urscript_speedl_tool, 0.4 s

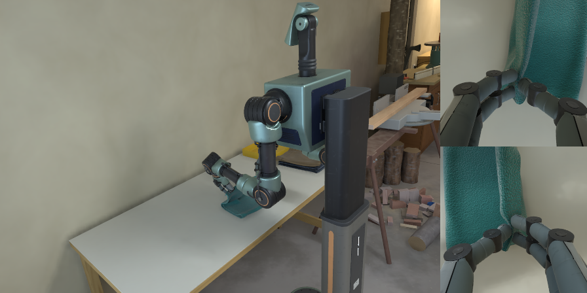R 134 760 1566, -48 86 -17, -59 -17 78, 0, tips 0 -11 145, 12 5 147, -12 4 147. L -43 762 1416, 21 86 46, 73 17 -66, 0, tips 0 14 145, 12 -4 146, -12 -3 146. Base. Camera 876, -4 35 94, 99 10 0

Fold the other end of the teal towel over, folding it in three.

speedl(in_tool([-0.008, -0.021, 0.007, -0.01, 0.02, 0.00]), a=5) # right
rq_move(255) # right
set_thumb([0.000, 0.000, 0.000]) # right
set_index([0.000, 0.000, 0.000]) # right
set_middle([0.000, 0.000, 0.000]) # right
speedl(in_tool([-0.007, 0.023, 0.010, 0.00, 0.00, 0.00]), a=5) # left
rq_move(255) # left
set_thumb([0.000, 0.000, 0.000]) # left
set_index([0.000, 0.000, 0.000]) # left
set_middle([0.000, 0.000, 0.000]) # left
set_base([0.000, 0.000, 0.000])
